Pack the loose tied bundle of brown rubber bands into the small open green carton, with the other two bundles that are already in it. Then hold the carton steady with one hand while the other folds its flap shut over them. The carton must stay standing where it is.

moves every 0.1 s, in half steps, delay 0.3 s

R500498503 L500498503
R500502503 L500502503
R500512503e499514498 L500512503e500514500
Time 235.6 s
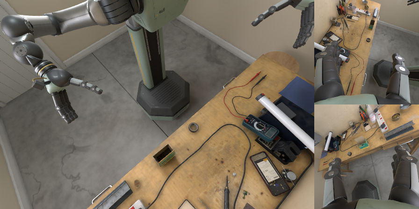C563 R424616311562556446422539451126t500425645i523574647m500574647r477574647e367608416 L593596361446562443422489562126t500576645i523426647m500426647r477426647e627586467

R500524503e499528498 L500524503e500528500
R500534503e500540497 L500536503e499540498
R501544502e502544499 L500544503e500546500
R500552503e503546503 L500552503e500550503
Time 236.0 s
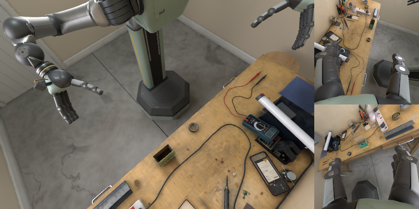C563 R424618312562557446422539451126t500425645i523574647m500574647r477574647e367609416 L593598361446562443423489562126t500576645i523426647m500426647r477426647e627587467

R500546503e501542504 L500546503e500544503
R500538503e500538500 L500538503e500540500
R500538503e499538498 L500538503e500540500
R500542503e500544500 L500544503e500544500
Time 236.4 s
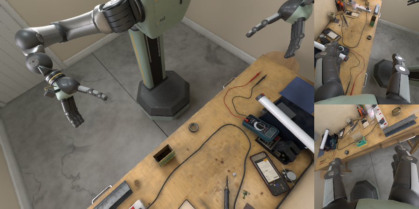C563 R424629312562556446422539451126t500425645i523574647m500574647r477574647e368619417 L593609361446562443422489562126t500576645i523426647m500426647r477426647e627597467

R500540503e500544497 L500540503e500544500
R500538503e500542497 L500540503e500542500
R500536503e499538498 L500536503e500540500
R500538503e500540500 L500538503e500542500
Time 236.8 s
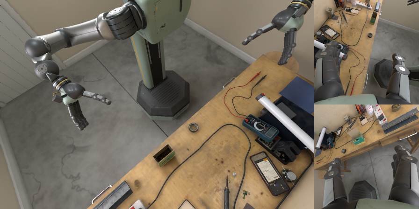C563 R424638312562556446422539451126t500425645i523574647m500574647r477574647e368628417 L593618361446562443422489562126t500576645i523426647m500426647r477426647e627606467

R500540503e499542498 L500540503e500542500
R498540501e500542497 L500540503e500542500
R498532501e499538496 L500534503e500538497
R500522503e498530494 L500522503e499530496
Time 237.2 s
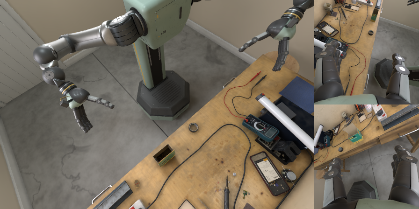C563 R424647312562556446422539451126t500425645i523574647m500574647r477574647e368637417 L593627361446562443422489562126t500576645i523426647m500426647r477426647e627615467

L500510503
R501500502
hold
L500500503
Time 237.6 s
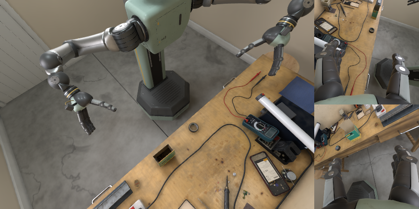C563 R424654312562557446422539451126t500425645i523574647m500574647r477574647e367645416 L593634361446562443423489562126t500576645i523426647m500426647r477426647e627623467

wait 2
Ri500504499r500504499
Ri500512494r500512494
Ri500518490r500518490
Ri500518490r500518490
Ri500514491r500514491
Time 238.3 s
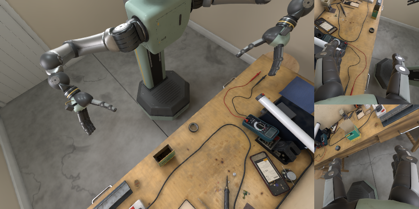C563 R424654311562557446422539451126t500425645i523575647m500574647r477575647e367646416 L593633361446562443423489562126t500576645i523426647m500426647r477426647e627623467

Ri500512491r500512491
Ri500506495r500506495
Ri500507494r500507494
Rt500501500m500499500
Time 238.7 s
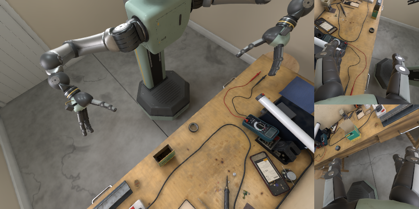C563 R424654311562557446422539451126t500424645i523595636m500574647r477595636e367646416 L593633361446562443423489562126t500576645i523426647m500426647r477426647e627623467

R504500499501502502500t500505500m500496500
R511500491503506503500t500508500m500492500
R521502482502510506500t500510500m500490500
R532504473505516509500t500511500m500490500
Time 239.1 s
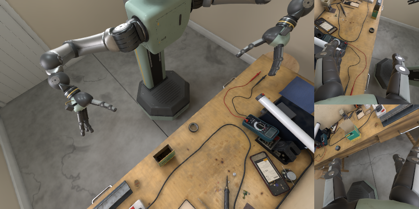C563 R424654311562557446422539451126t500424645i523601631m500573647r477601631e367646416 L593633361446562443423489562126t500576645i523426647m500426647r477426647e627623467

R541506462508520512500t500509500m500490500
R549508453510524515500t500508499m500489499e493458411
R554508449512526516500t500506499m500489499
R555508445512528516500t500506500m500489500e509420379
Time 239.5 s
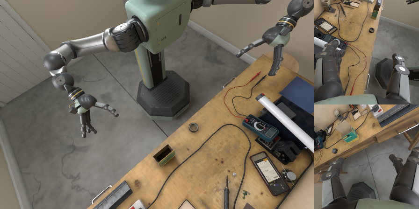C563 R429655307556561443417537458110t500435645i523602630m500563647r477602630e366643411 L593633361446562443422489562126t500576645i523426647m500426647r477426647e627624467

R555508445512530516500t500507500m500490500e524408374 Le500500500
R554508449512528516500t500508500m500489500e540424368
R542506464509520511500t500508500m500488500e544454394
R526502478505512506500t500509500m500488500e531480434
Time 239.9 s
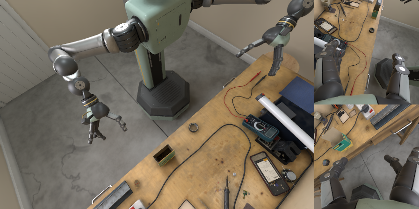C563 R439657295536571440407529478089t500443645i523602630m500550646r477602630e366630388 L593633361446562443422489562126t500576645i523426647m500426647r477426647e627623467

R512500490501508504500t500509500m500488500e522496458
R511500491501508504500t500509500m500495500e520498462
R514500488501508504500t500509500m500495500
R514502488504506505500t500509500
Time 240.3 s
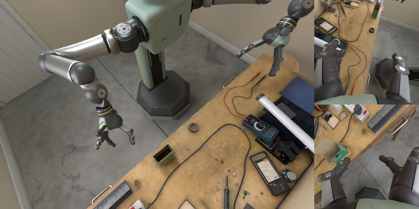C563 R448659286520578441402522495069t500451645i523602630m500537646r477602630e374619366 L593634361446562443423489562126t500576645i523426647m500426647r477426647e627623467

R511498488503506503500t500510500e522486470
R512500490501506504500t500501500m500497500e519474476
R512502492501506504500t500509498i500499501m500485496r500499501e523474475
R511502491503506503500t500502499i500500499m500499500r500500499e520478477
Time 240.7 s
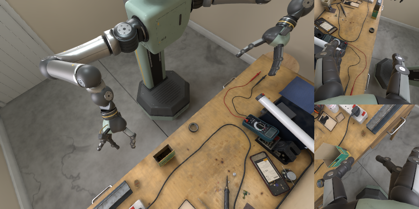C563 R451660283515580442402519501052t500460645i523602630m500530647r477602630e379619358 L593633361446562443422489562126t500576645i523426647m500426647r477426647e627623467

R511502491503506503500t500505500m500503501e523476478
R511502491503506503500e524478476
R509502492503506503500i500504496r500504496e523482478
R508500491503506503500i500504496r500504496e521484479
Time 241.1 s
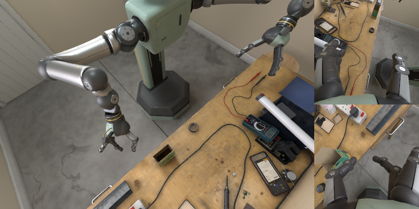C563 R453660280510581442401516505036t500467644i523602630m500521645r477602630e383613353 L593634361446562443423489562126t500576645i523426647m500426647r477426647e627623467

R509502489503506503500t500501500i500504496r500504496e526480478
R509502492503506503500e523474483
R509500492501506502500e523460490
R511500491500506503500
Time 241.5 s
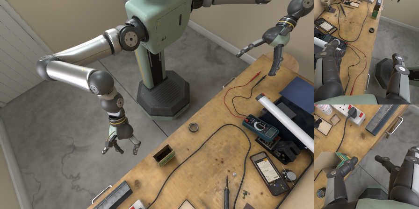C563 R455661278505583444401513510041t500469645i523599632m500528647r477599632e387608349 L593633361446562443423489562126t500576645i523426647m500426647r477426647e627623467

R517504483502508506500i500504496r500504496
R525514468507512508500e582398479
R532524457508516509500e614394473
R528536452506516510500e613432466
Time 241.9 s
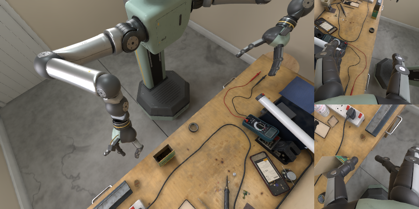C563 R458662275500584445402511515041t500469645i523598633m500528647r477598633e392600346 L593633361446562443422489562126t500576645i523426647m500426647r477426647e627623467

R521548451505512506500i500504496r500504496
R508552454504508505500
R496550464501504502500
R492540475500502500500
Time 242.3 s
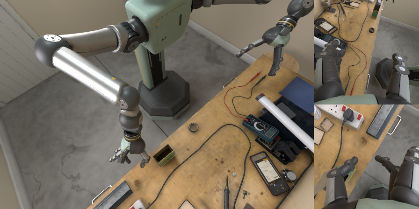C563 R464667266489586450404502526041t500469645i523598633m500528647r477598633e414581341 L593634361446562443422489562126t500576645i523426647m500426647r477426647e627623467

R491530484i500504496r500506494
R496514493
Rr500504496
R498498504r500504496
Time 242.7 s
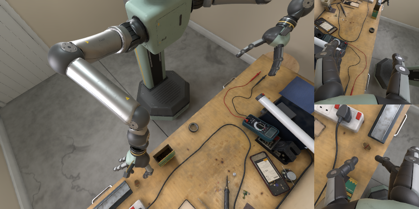C563 R464679258485587453405500531041t500469645i523598633m500528647r477598633e423584334 L593633361446562443423489562126t500576645i523426647m500426647r477426647e627623467

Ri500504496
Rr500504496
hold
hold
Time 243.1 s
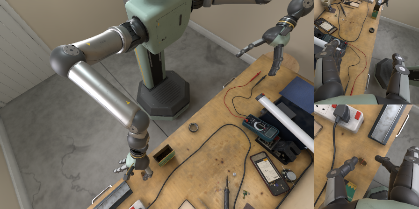C563 R464681256485587453405500530041t500469645i523598633m500528647r477598633e424585334 L593633361446562443423489562126t500576645i523426647m500426647r477426647e627623467

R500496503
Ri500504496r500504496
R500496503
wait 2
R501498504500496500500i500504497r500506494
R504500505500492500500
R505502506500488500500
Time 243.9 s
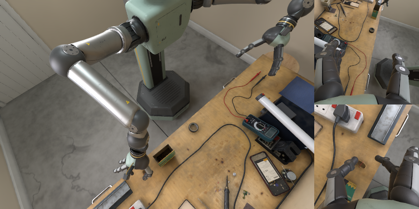C563 R464681257485587453405500530041t500469645i523597634m500528647r477598633e424585334 L593633361446562443423489562126t500576645i523426647m500426647r477426647e627623467

R509502508500484500500i500504496r500504496
R512502508502478499500
R513504510503474500500i500504497
R513506510503474500500
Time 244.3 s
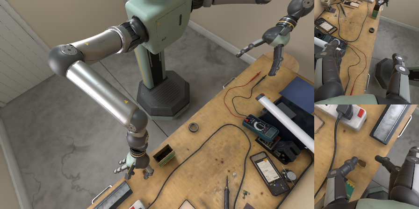C563 R465681257488587452403500524041t500469645i523599632m500528647r477599632e422585334 L593633361446562443423489562126t500576645i523426647m500426647r477426647e627623467

R515506508502476499500
R509510508502480499500i500501499r500504496
R505514506502486499500
R504518505
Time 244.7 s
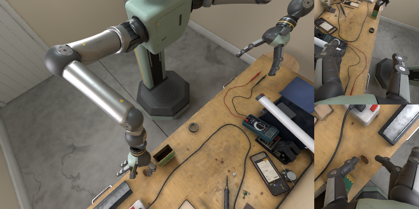C563 R468683259497588452400499505041t500469645i523602630m500528647r477598633e418586335 L593633361446562443423489562126t500576645i523426647m500426647r477426647e627623467

R503522503500498500500
R500520503r500504496
R498516501
R498508501
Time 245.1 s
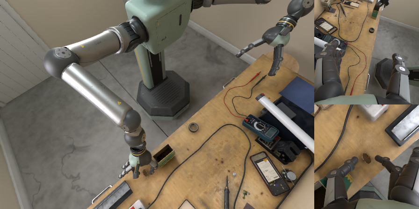C563 R470687260502588453400500496041t500469645i523602629m500528647r477598633e416588335 L593633361446562443423489562126t500576645i523426647m500426647r477426647e627623467

hold
Rr500504496
hold
Rt500502500m500498500r500505496 Lt500498500i500502500m500502500r500502500
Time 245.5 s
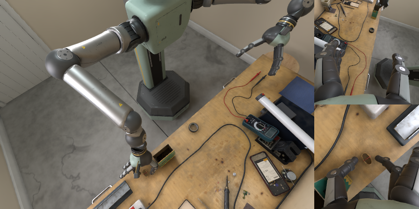C563 R470689260502588452400500496041t500470645i523602629m500529647r477598633e417589334 L593633361446562443423489562126t500576645i523426647m500426647r477426647e627623467

R497504503t500505500m500495500 Lt500495500i500505500m500505500r500505500
R497500503 Lt500492500i500508500m500508500r500508500
Rt500505500 Lt500490500i500510500m500510500r500510500
Rt500505500m500495500 Lt500490500i500511500m500511500r500511500
Rt500505500m500495500 Lt500491500i500511500m500511500r500511500
R497500503t500505500m500495500 L498498501t500493500i500511500m500511500r500511500
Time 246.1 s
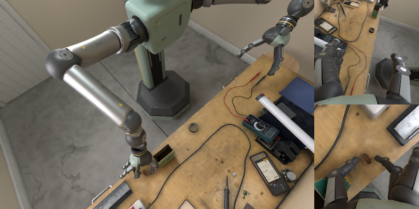C563 R470689260502588453400500496037t500472645i523602629m500526647r477601631e417589334 L593634361446562443423489562122t500571645i523431647m500431647r477431647e627623467

Rt500505500m500495500 L490502495t500494500i500511500m500511500r500511500
Rt500505500m500495500 L478506487497500500500t500494500i500504500m500504500r500504500e499500496
R498500501t500505500m500495500 L465514477496500501500t500493500i500504500m500504500r500504500e498504494
Rt500501500m500499500 L454518468496500501500i500499500m500499500r500499500e496512480
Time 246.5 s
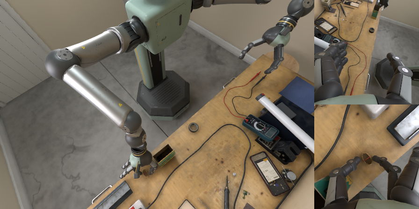C563 R470689260502588453400500496027t500476645i523602629m500521647r477602630e416589334 L593633361446562443423489562099t500561646i523444647m500444647r477444647e627623467

R497502503t500501499i500499501m500499499r500500499 L440524454494498502500t500503500i500501500m500501500r500501500e494524466
R497506503i500498502r500499500 L429528445494498502500t500501499
Rt500503499m500497499 L423532445493498501500t500498499i500502500m500502500r500502500
R497502503 L422532443491498502500t500497500i500500499m500500499r500500499e479548442
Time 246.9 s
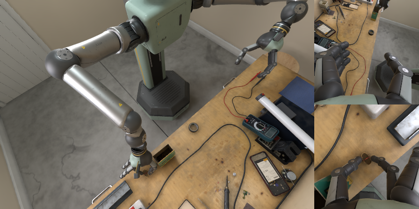C563 R470689260502588453400500496021t500479645i523602629m500518647r477602630e417589334 L586636356445560442423490563087t500554646i523450647m500450647r477450647e627625465

R497490503t500502500 L419532440491500502500t500497500i500501500m500501500r500501500e472550434
R497474503501496502500m500498500r500504497 L422532440491500502500t500498500i500501500m500501500r500501500e469544437
R498456501504488502500 L422530443491498502500e469536442
R500446503505482503500 L421530444493498504500
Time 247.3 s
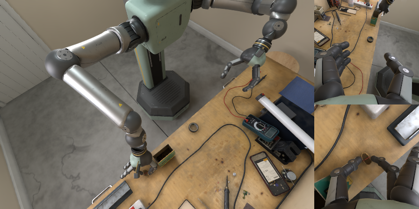C563 R470689260502588453400500496021t500479645i523601631m500517646r477597634e416589334 L569643343445556438422492562085t500554645i523451647m500451647r477451647e623632454

R498436501508474503500 L423530445493498504500t500497500
R500430503510470502500e492480515 L424532442491498502500t500499500
R505428509511468504500e499478514 L422532443493498501500t500499500e446546441
R514432520510466505500 L421532441493498501500t500499500e434556438
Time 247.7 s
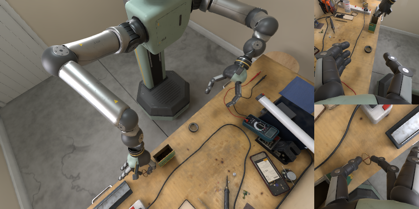C563 R470681259505589455401499488020t500479645i523600631m500517647r477599632e415586337 L552651329444552435422494562083t500552645i523452647m500452647r477452647e616640440

R531442536510466505500 L422532443491498502500e429554442
R544454554511468504500 L422530443491498502500
R554466567508470503500 L423530445491498502500
R558478571508474503500 L426530445491498502500
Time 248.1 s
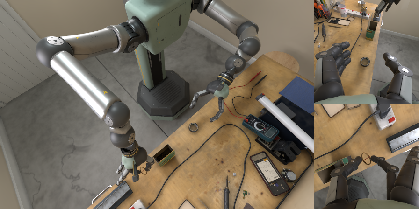C563 R471667261512593465407498464020t500479645i523600631m500517647r477600632e413581341 L535658316444548432421497562082t500551645i523452647m500452647r477452647e605650427

R555488561507480502500 L437524454
R550494546507484502500 L449520462496498501500
R537504521504490502500 L465512475496500501500
R524508500 L476508484496500501500
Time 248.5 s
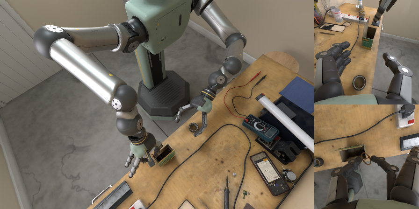C563 R482659274516595474417499444020t500479645i523600631m500517647r477600632e416575344 L518665303444543429421499561081t500551645i523452647m500452647r477452647e591656417

R510506494 L489504493
hold
hold
hold
